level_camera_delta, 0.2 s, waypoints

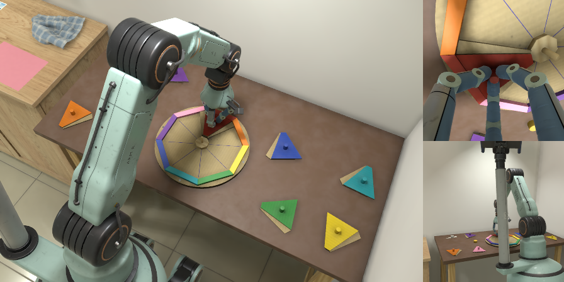R 6 987 704, -8 99 -9, -98 -9 -16, 9, tips 0 -12 146, 11 6 147, -10 6 146. Base. Camera 1025, 0 84 54, 100 0 0

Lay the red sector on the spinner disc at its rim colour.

R500502499507500496491t500505498i494496497m506497497 B500500500
